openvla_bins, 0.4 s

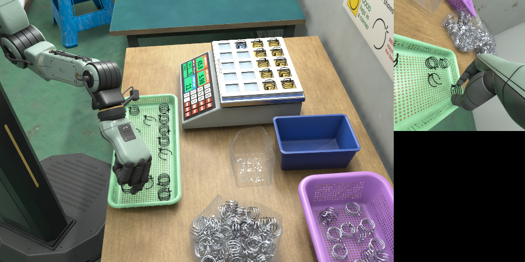R -168 126 963, -23 85 48, 71 48 -52, 13, tips 19 34 148, 21 80 150, 8 52 80, -13 49 71. Base. Camera 822, -4 -70 -71

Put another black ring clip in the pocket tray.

162 63 131 128 123 123 0 127 127 128 128 128 128 128 128 129 128 128 128 128 128 128
